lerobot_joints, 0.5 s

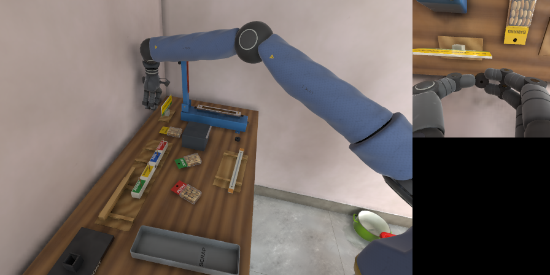R joints -53 132 -7 45 -44 60 28, 730 -1009 90, 2 -2 -100, 40 92 -1, 15, tips 0 -22 158, 15 15 160, -15 17 160. Torso joints 513. Base. Camera 683 -2 679, -19 -76 -62, -98 18 7
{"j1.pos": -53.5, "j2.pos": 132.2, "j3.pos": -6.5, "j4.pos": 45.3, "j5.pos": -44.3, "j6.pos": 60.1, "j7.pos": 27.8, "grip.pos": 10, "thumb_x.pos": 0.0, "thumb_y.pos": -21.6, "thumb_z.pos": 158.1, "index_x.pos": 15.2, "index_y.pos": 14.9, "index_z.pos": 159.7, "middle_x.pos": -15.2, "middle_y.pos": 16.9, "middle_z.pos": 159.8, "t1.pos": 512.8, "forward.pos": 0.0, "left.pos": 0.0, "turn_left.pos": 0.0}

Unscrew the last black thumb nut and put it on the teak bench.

{"j1.pos": -52.3, "j2.pos": 132.8, "j3.pos": -6.5, "j4.pos": 46.7, "j5.pos": -45.1, "j6.pos": 59.5, "j7.pos": 28.0, "grip.pos": 0, "thumb_x.pos": 0.0, "thumb_y.pos": -14.6, "thumb_z.pos": 155.2, "index_x.pos": 15.2, "index_y.pos": 9.1, "index_z.pos": 156.7, "middle_x.pos": -15.2, "middle_y.pos": 11.8, "middle_z.pos": 157.5, "t1.pos": 512.9, "forward.pos": 0.1, "left.pos": -0.1, "turn_left.pos": 0.0}
